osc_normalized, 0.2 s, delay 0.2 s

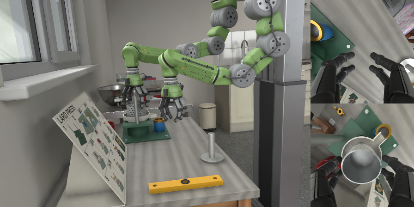R 613 -8 160, 0 0 -100, -71 70 0, 96, tips 19 -56 147, 18 56 147, -18 55 147, -18 -57 147. L 453 139 115, 0 0 -100, -71 71 0, 37, tips 18 27 146, 18 -26 147, -18 -26 147, -18 27 147. Base. Camera 610 1153 399, -8 -98 -21, -99 10 -7

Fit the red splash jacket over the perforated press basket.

[0.017, -0.031, 0.172, 0.000, 0.000, 0.000, -0.52, 0.000, 0.000, 0.000, 0.000, 0.000, 0.000, 0.000, 0.000, 0.000, 0.000, 0.000, 0.000, 0.000, 0.000, 0.000, 0.000, 0.000, 0.000, 0.41, 0.000, 0.000, 0.000, 0.000, 0.000, 0.000, 0.000, 0.000, 0.000, 0.000, 0.000, 0.000, 0.000, 0.000, 0.000]
